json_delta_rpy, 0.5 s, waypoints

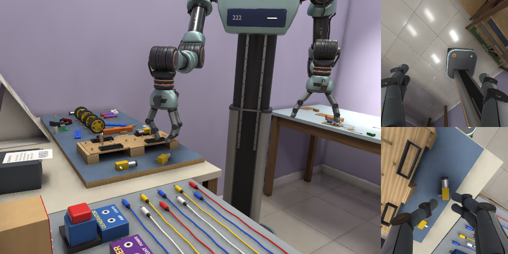R 570 -218 104, -1 0 -100, 13 99 0, 25, tips 0 -21 145, 12 20 147, -12 20 147. L 257 254 147, 0 0 -100, 0 -100 0, 126, tips 0 75 145, 12 -74 147, -12 -74 147. Base. Camera 1397 88 379, -93 -25 -27, -27 96 4

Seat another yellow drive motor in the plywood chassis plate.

{"right": {"position": {"x": 3.7, "y": 1.8, "z": -35.4}, "rotation": {"roll": 0.1, "pitch": -0.8, "yaw": 0.8}, "thumb": {"thumb_x": 0.0, "thumb_y": 0.3, "thumb_z": 0.0}, "index": {"index_x": 0.0, "index_y": -0.5, "index_z": -0.1}, "middle": {"middle_x": 0.0, "middle_y": -0.5, "middle_z": -0.1}}, "left": {"position": {"x": -0.4, "y": -0.3, "z": 0.1}}, "base": {"forward": -0.1, "left": -0.1, "turn_left": 0.0}}
